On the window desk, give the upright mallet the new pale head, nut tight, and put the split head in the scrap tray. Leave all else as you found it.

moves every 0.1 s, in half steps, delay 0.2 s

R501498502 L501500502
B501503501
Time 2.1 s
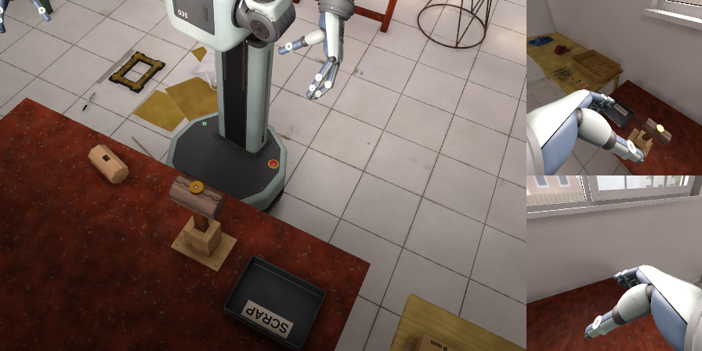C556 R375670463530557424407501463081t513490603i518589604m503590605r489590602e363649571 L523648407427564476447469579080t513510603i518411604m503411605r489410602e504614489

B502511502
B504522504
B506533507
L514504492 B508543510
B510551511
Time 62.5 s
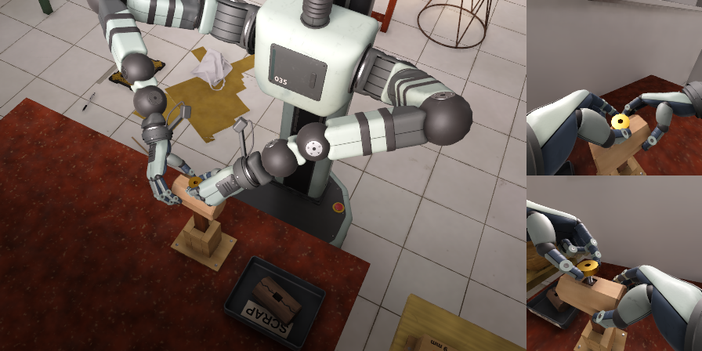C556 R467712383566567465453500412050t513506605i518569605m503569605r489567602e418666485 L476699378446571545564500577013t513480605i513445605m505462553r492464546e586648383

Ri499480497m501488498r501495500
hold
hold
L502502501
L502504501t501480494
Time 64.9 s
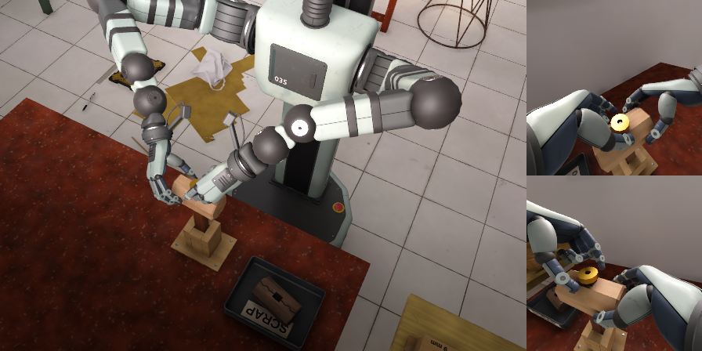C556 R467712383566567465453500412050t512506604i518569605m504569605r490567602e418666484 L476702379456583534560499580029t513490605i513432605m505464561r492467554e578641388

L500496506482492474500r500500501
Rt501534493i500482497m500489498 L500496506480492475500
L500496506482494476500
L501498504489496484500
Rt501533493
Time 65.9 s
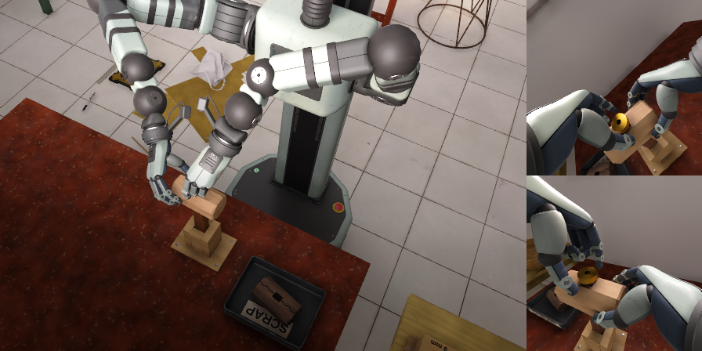C556 R467712383566567465453500412050t512506604i518568605m504569605r490567602e418666484 L476701379482598511552500585030t513490605i513432605m505464562r492467556e562630403

L505500544
L505498546
L509500537
L516500526
L525500520i500505500
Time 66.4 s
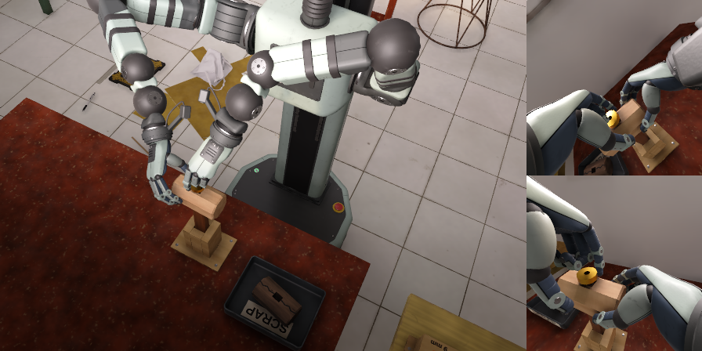C556 R467712383566566465453500412050t512506604i519568605m504569605r490567602e418666484 L476701386482598511552500585031t513490605i513429605m505464562r492467556e561629406

Rt502534493 L530498510i499506500
L533498499
L531500486i498503500
L524500476
L514500471i498498500
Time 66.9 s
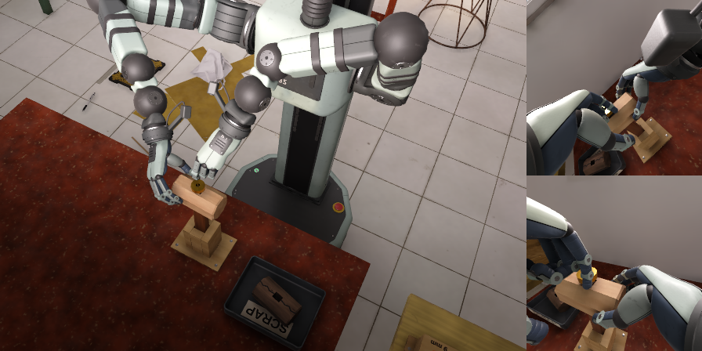C556 R467712383566566465453500412050t513506605i519569605m504569605r490567602e418666484 L480701390482598511553500585029t513490605i514434605m505464562r492467556e565627407

Ri499481496 L503500468i498496500e501512481
L492500473i498493500e489514484
L481500479i499491501e480512489
Rt501535492i499480496m500488497 L474500491i500490501e472510498
L470500503i500490500e470508503
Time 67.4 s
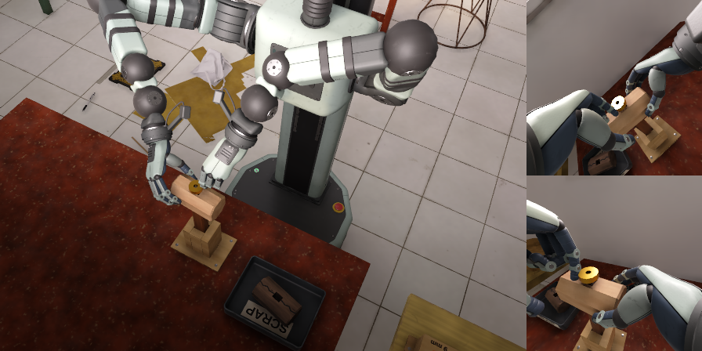C556 R466712383565567464452500412050t513506605i518569605m504569605r490567602e418666484 L483701384482598511552500585026t513490605i512439605m505464562r492467556e567628403

L470500517i501493500e471506507
L480500525i502499500e477502507
L494500529i502502500e486500508
L506498527i502504500e496496507
L518498524i501505500e506496505
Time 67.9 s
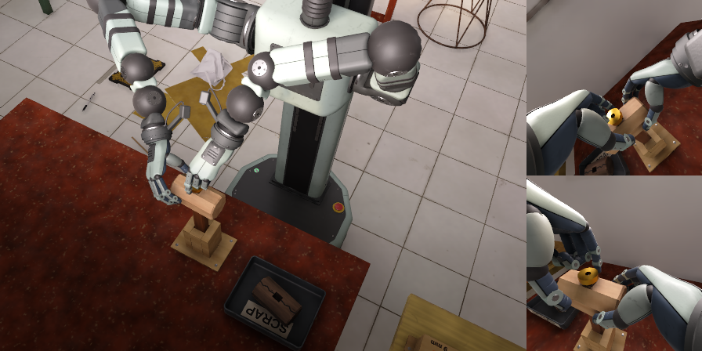C556 R467712383566566465453500412050t512506604i518568605m504569605r489567602e418666484 L476702385482598511552500585033t513490605i512425605m505464562r492467556e561629405

L524498518i500506500
L530498510i499508500
L533498499i499508500
L531500486i498506500
L524502476
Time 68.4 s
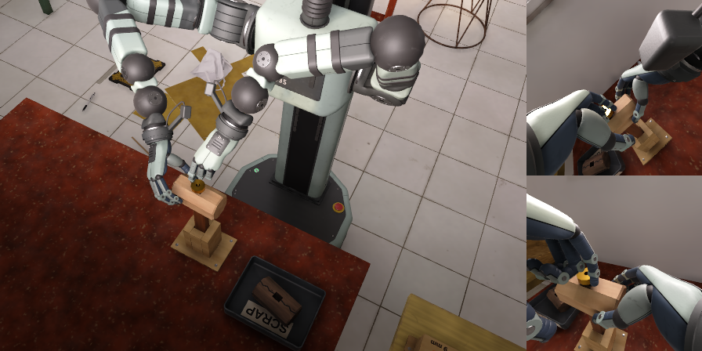C556 R467712383566566465453500412050t513506604i518569605m504569605r490567602e418666484 L479702390482598511553500585031t513490605i515429605m505464562r492467556e564628406

L514500471i498499500
L504500470i498496500
L492500473i498494500
L481500479i498491500
L474502489i499489500
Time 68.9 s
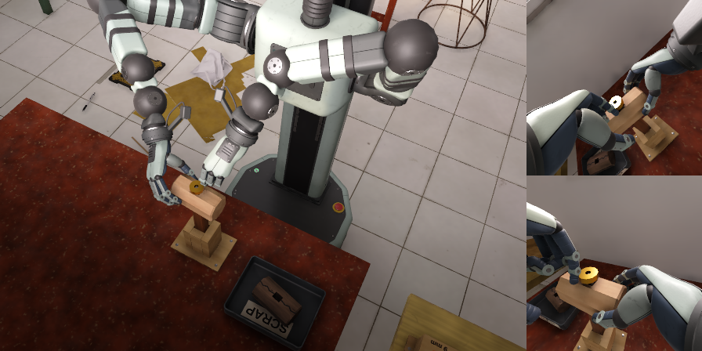C556 R467712383565567464452500412050t513506605i517569605m503569605r490567602e418666484 L483701385482598511553500585026t513490605i513439605m505464562r492467556e568628404

L470500503i500489500
L470500517i500491500
Rt502534493i500481497m500489498 L478500525
L492498529i502502501
L504496528i502504501
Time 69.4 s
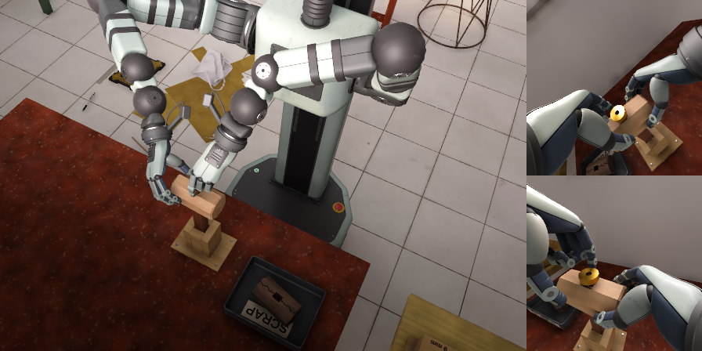C556 R467712383566567465452500412050t512506604i517568605m503569605r489567602e418667485 L477702383482598511552500586033t513490605i510425604m505464562r492467556e563629404

L516498525i502506501
L525500520i501510501
L531500512i500511501
L534498500i499511500
L531500486
